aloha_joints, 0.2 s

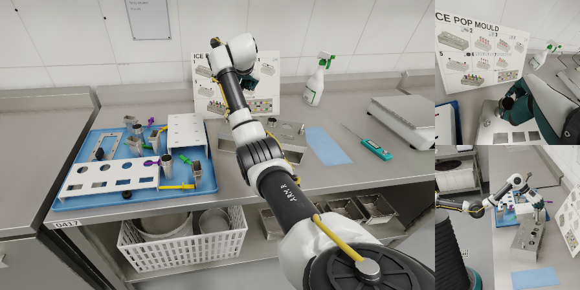R joints 61 31 62 -5 -92 54, 593 -572 1106, 23 8 -97, 28 -96 -1, 16, tips 14 25 124, 15 67 125, 7 45 63, -10 43 56, -22 42 50. Torso joints 357. Base. Head -38 39. Camera 75 -59 1468, 59 -48 -65, -62 -78 2
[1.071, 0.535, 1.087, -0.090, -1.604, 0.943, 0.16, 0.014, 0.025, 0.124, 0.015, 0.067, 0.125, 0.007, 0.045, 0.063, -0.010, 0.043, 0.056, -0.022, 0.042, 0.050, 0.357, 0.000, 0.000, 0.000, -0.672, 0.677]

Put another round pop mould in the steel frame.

[1.013, 0.570, 1.158, -0.066, -1.626, 0.995, 0.01, 0.015, 0.036, 0.121, 0.016, 0.056, 0.122, 0.007, 0.045, 0.063, -0.010, 0.043, 0.056, -0.021, 0.042, 0.050, 0.357, 0.000, 0.000, 0.001, -0.671, 0.677]
